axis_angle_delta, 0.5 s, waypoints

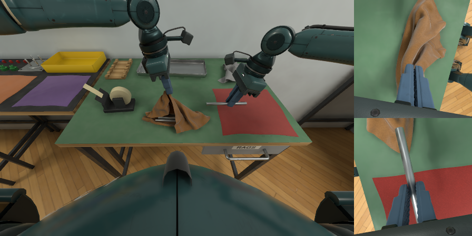R 453 -197 907, -1 25 -97, 100 1 -1, 11. L 449 26 966, 1 -22 -97, -100 1 -1, 1. Base. Head 0 50. Camera 106 0 1227, 64 0 -77, 0 -100 0

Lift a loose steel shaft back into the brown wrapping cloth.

right position: -2.0 -0.8 0.1; rotation: -0.28 0.07 -0.96 0.7; gripper: 0.0
left position: 5.0 0.2 -0.3; rotation: -1.00 0.02 -0.01 7.8; gripper: 0.0
head: 0.1 0.0
